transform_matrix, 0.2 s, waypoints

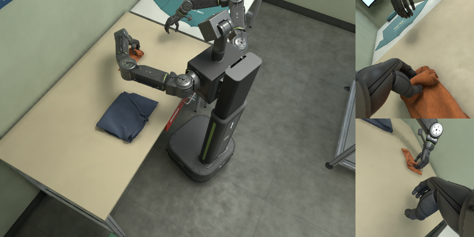R 535 -153 916, 0 1 -100, 44 90 0, 38, tips 13 14 104, 18 65 105, 3 64 105, -10 65 102, -24 67 92. L 605 107 846, -9 7 -99, -27 96 9, 13, tips 13 -26 104, 17 -52 105, 3 -53 105, -11 -49 102, -24 -49 92. Base. Camera -481 847 2158, 35 -39 -86, -69 -72 5
right matrix: -0.898 0.440 -0.004 0.535 0.440 0.898 0.006 -0.153 0.006 0.003 -1.000 0.916; gripper: 0.038; thumb: 0.013 0.014 0.104; index: 0.018 0.065 0.105; middle: 0.003 0.064 0.105; ring: -0.010 0.065 0.102; little: -0.024 0.067 0.092
left matrix: -0.958 -0.269 -0.095 0.605 -0.276 0.959 0.067 0.107 0.073 0.091 -0.993 0.846; gripper: 0.013; thumb: 0.013 -0.026 0.104; index: 0.017 -0.052 0.105; middle: 0.003 -0.053 0.105; ring: -0.011 -0.049 0.102; little: -0.024 -0.049 0.092
base: 0.000 0.000 0.000

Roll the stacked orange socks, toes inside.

right thumb: 0.012 0.014 0.104; little: -0.023 0.067 0.092
left matrix: -0.959 -0.270 -0.087 0.605 -0.273 0.962 0.024 0.107 0.077 0.047 -0.996 0.849; gripper: 0.014; thumb: 0.013 -0.025 0.104; index: 0.017 -0.051 0.105; little: -0.023 -0.049 0.092
